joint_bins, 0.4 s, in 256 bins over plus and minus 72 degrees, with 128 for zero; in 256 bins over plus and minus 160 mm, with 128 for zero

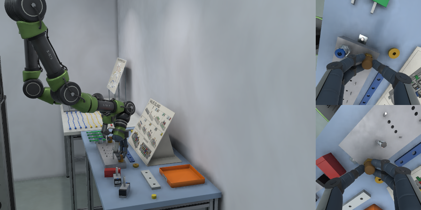R joints -27 17 59 -17 -111 -27, 456 -63 861, 0 0 -100, 60 80 0, 12, tips 0 -14 144, 12 14 145, -12 14 145. L joints 2 -9 90 -14 -43 -158, 459 256 860, 0 0 -100, 95 30 0, 11, tips 0 14 144, 12 -15 146, -12 -13 146. Torso joints 812. Base. Camera 172 -1632 1453, 29 94 -21, 96 -29 0

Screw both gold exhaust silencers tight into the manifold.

125 126 132 117 133 109 0 128 112 135 128 141 133 128 140 133 128 128 128 126 128 130 11 128 152 141 128 108 137 128 110 136 128 128 128 128
